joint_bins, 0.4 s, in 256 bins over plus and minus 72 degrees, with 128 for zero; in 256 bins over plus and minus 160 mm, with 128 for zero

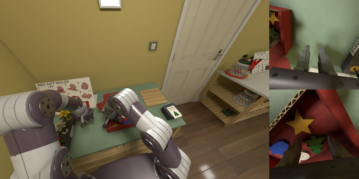R joints -36 40 14 92 -26 30 88, 454 38 22, 21 -12 -97, 49 87 0, 66. L joints 5 18 7 118 7 29 -10, 433 211 126, 15 -4 -99, -1 100 -5, 24. Torso joints 577. Base. Camera 24 -19 721, 73 -18 -66, -23 -97 0

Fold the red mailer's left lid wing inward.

128 126 127 129 129 130 126 194 128 128 128 128 128 128 128 65 128 128 128 128
